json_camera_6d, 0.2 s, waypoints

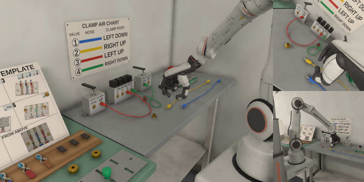R 178 35 1089, 1 93 38, -84 -20 50, 12, tips 24 43 155, 25 90 157, 9 62 105, -14 57 94, -30 55 85. Base. Camera 479, 0 -93 -38
{"arm": {"position": [0.178, 0.035, 1.089], "rotation": [-0.544, 0.321, -0.775, -0.839, -0.203, 0.504], "gripper": 0.012, "thumb": [0.024, 0.043, 0.155], "index": [0.025, 0.090, 0.157], "middle": [0.009, 0.062, 0.105], "ring": [-0.014, 0.057, 0.094], "little": [-0.030, 0.055, 0.085]}, "base": [0.000, 0.000, 0.000]}

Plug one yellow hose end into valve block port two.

{"arm": {"position": [0.169, 0.050, 1.087], "rotation": [-0.544, 0.321, -0.775, -0.839, -0.203, 0.504], "gripper": 0.011, "thumb": [0.024, 0.044, 0.155], "index": [0.024, 0.090, 0.157], "middle": [0.009, 0.062, 0.105], "ring": [-0.014, 0.057, 0.094], "little": [-0.030, 0.055, 0.085]}, "base": [0.000, 0.000, 0.000]}
